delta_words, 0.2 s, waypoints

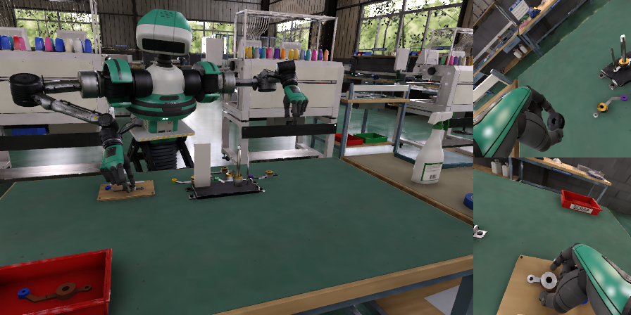R -334 403 905, 35 94 3, 7 0 -100, 27, tips 15 18 124, 15 75 125, 6 44 74, -10 40 66, -22 39 60. L 215 225 1148, -1 100 0, -33 -1 94, 15, tips 15 -26 124, 16 -68 125, 7 -45 63, -10 -43 56, -22 -42 51. Base. Camera 428, 1 31 95, 100 -3 0

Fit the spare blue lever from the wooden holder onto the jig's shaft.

R left 1 down 4 away 1 close 1t500499500i500500500m500500500r500500500l500501500 L right 0 close 15t501486497i502514496m500500500r500500500l500500500 B500500500
